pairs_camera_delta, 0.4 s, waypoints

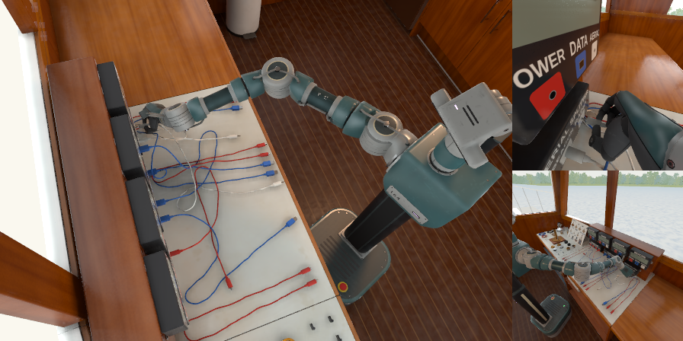R -386 -152 1288, -56 51 65, -32 -86 40, 2, tips 18 34 106, 18 57 108, 7 45 63, -10 43 56, -22 42 51. Base. Camera 1985, 8 -46 -89

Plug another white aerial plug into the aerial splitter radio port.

position x=+10 y=-3 z=+2 grip=-2 thumb thumb_x=+0 thumb_y=+3 thumb_z=-2 index index_x=+1 index_y=-5 index_z=-3 middle middle_x=+0 middle_y=+0 middle_z=+1 ring ring_x=+0 ring_y=+0 ring_z=+0 little little_x=+1 little_y=-1 little_z=+1 | base forward=+0 left=+0 turn_left=+0.0
